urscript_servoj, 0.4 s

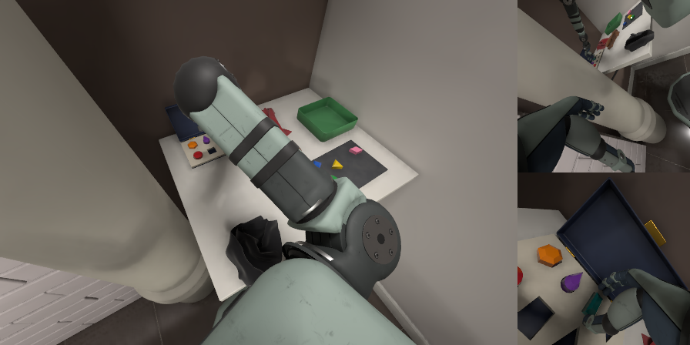R joints 120 -9 -40 88 -30 3 23, 607 -345 30, -1 1 -100, 96 -27 -1, 44, tips 13 11 104, 20 68 105, 6 68 105, -8 34 55. L joints 103 107 121 137 83 -42 -100, 270 329 164, 1 0 -100, -58 82 -1, 81, tips 13 10 103, 18 -89 104, 3 -90 105, -11 -90 102. Torso joints 668. Base. Head -46 54. Camera 104 -51 551, 41 -42 -81, -72 -70 0
servoj([2.0891, -0.1488, -0.6924, 1.5379, -0.5188, 0.0506, 0.4044]) # right
rq_move(114) # right
set_thumb([0.013, 0.011, 0.104]) # right
set_index([0.020, 0.068, 0.105]) # right
set_middle([0.006, 0.068, 0.105]) # right
set_ring([-0.008, 0.034, 0.055]) # right
servoj([1.7897, 1.8618, 2.1132, 2.3880, 1.4440, -0.7248, -1.7385]) # left
rq_move(0) # left
set_thumb([0.013, 0.010, 0.103]) # left
set_index([0.018, -0.089, 0.104]) # left
set_middle([0.003, -0.090, 0.105]) # left
set_ring([-0.011, -0.090, 0.102]) # left
set_torso([0.668])
set_base([0.000, 0.000, 0.0000])
set_head([-0.7985, 0.9477])

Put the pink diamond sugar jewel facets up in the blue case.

servoj([2.1412, -0.1541, -0.7046, 1.5462, -0.5398, 0.0064, 0.3971]) # right
rq_move(115) # right
set_middle([0.005, 0.068, 0.105]) # right
set_ring([-0.008, 0.034, 0.056]) # right
